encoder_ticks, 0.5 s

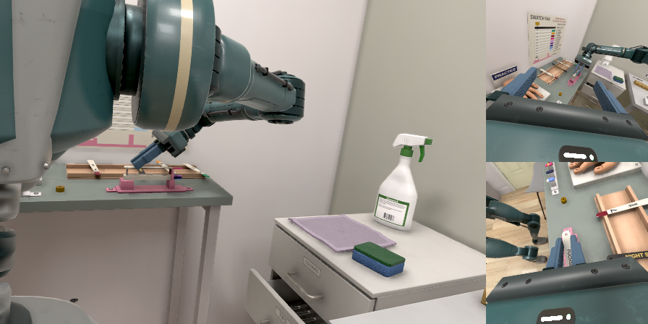R joints 76 52 -90 71 -43 72 -92, 515 -228 72, -9 75 -65, 99 11 0, 15. L joints 18 21 5 136 -106 76 -13, 416 115 272, 53 -83 -18, -84 -54 4, 110. Torso joints 349. Camera -452 -138 318, 91 -34 -22, -32 -94 13
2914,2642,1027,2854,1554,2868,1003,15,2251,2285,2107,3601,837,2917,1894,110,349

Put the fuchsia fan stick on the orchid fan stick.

2906,2637,1024,2852,1545,2858,999,9,2251,2285,2107,3601,837,2917,1894,110,349
